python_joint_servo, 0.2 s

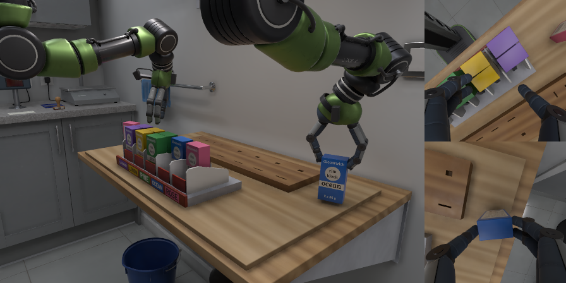R joints 4 27 59 39 -96 64, 625 -180 123, 12 5 -99, 34 -94 0, 52, tips 0 -34 145, 12 34 147, -12 34 147. L joints 1 -8 113 -31 -82 -139, 426 293 178, -13 5 -99, 68 74 -5, 78, tips 0 48 145, 12 -47 147, -12 -47 147. Torso joints 837. Base. Camera -16 -538 338, 60 76 -25, 79 -62 0
right.servo_j([0.065, 0.465, 1.025, 0.685, -1.675, 1.114])
right.gripper.move(0.052)
right.move_thumb(0.000, -0.034, 0.145)
right.move_index(0.012, 0.034, 0.147)
right.move_middle(-0.012, 0.034, 0.147)
left.servo_j([0.024, -0.142, 1.971, -0.536, -1.437, -2.424])
left.gripper.move(0.078)
left.move_thumb(0.000, 0.048, 0.145)
left.move_index(0.012, -0.047, 0.147)
left.move_middle(-0.012, -0.047, 0.147)
torso.move(0.837)
base.move(0.000, 0.000, 0.000)

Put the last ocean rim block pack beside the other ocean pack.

right.servo_j([0.042, 0.398, 1.211, 0.707, -1.731, 1.226])
right.gripper.move(0.036)
right.move_thumb(0.000, -0.024, 0.143)
right.move_index(0.012, 0.026, 0.145)
right.move_middle(-0.012, 0.026, 0.145)
left.servo_j([0.259, -0.040, 1.871, -0.534, -1.498, -2.324])
left.gripper.move(0.079)
left.move_index(0.012, -0.048, 0.147)
